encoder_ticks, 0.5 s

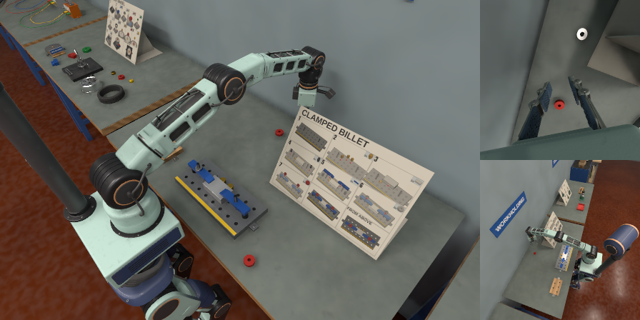R joints 1 68 -5 39 6 74 -131, 719 -31 83, -1 1 -100, -81 -59 0, 44. Torso joints 407. Base. Camera -43 -572 869, 43 54 -73, 73 -68 -7
2059,2817,1987,2488,2111,2894,562,44,407,0,0,2048

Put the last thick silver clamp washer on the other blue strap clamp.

2160,2849,1979,2477,2120,2872,370,44,407,0,0,2048
